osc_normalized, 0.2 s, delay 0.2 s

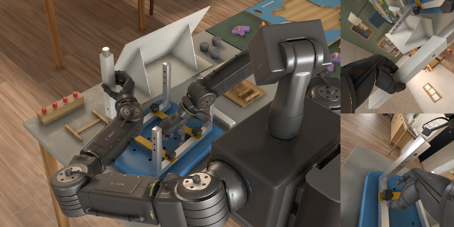R 471 -76 116, 0 1 -100, 46 89 0, 31, tips 12 9 104, 12 69 106, 5 36 62, -8 34 55, -18 33 50. L 652 9 301, 99 14 2, -14 99 5, 25, tips 13 -19 104, 17 -56 105, 3 -56 105, -10 -55 102, -24 -54 92. Base. Camera -323 669 1203, 55 -51 -66, -68 -74 1

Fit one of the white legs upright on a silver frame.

[0.000, 0.000, 0.000, 0.000, 0.000, 0.000, 0.22, 0.000, 0.000, 0.000, 0.000, 0.000, 0.000, 0.000, 0.000, 0.000, 0.000, 0.000, 0.000, 0.000, 0.000, 0.000, -0.002, -0.003, -0.086, 0.000, 0.000, 0.000, 0.76, 0.000, 0.000, 0.000, 0.000, 0.000, 0.000, 0.000, 0.000, 0.000, 0.000, 0.000, 0.000, 0.000, 0.000, 0.000, 0.000, 0.000, 0.000]
